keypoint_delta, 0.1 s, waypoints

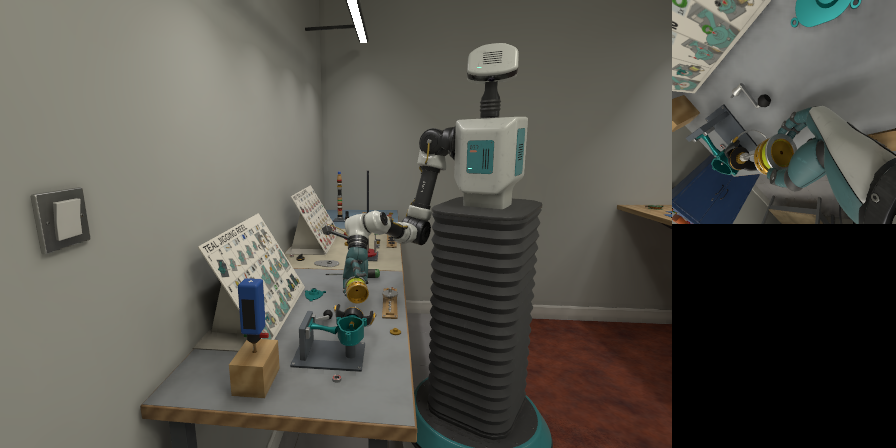R 44 407 1049, 8 18 -98, -22 96 16, 51, tips 15 13 124, 24 78 125, 6 80 125, -10 43 55, -22 42 51. Base. Camera 1300, 0 21 98, 100 2 0

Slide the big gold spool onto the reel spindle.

R520528478447481505483458488t501522496i499488498m500488497r500500500l500500500 B500500500
